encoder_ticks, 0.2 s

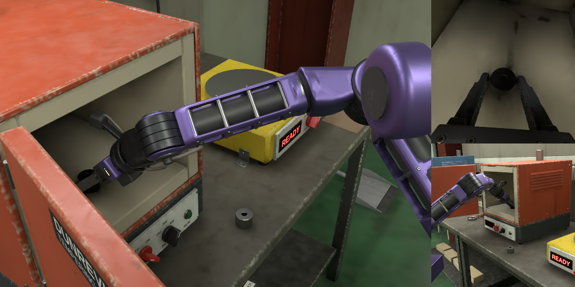R joints -13 53 76 90 83 -49 65, 409 592 185, 47 59 -66, 78 -63 0, 49. Torso joints 53. Camera -319 457 741, 82 -13 -56, -16 -99 0
1898,2654,2916,3077,2997,1492,2792,49,53

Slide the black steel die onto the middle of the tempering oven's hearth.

1897,2655,2916,3077,2997,1493,2792,57,53
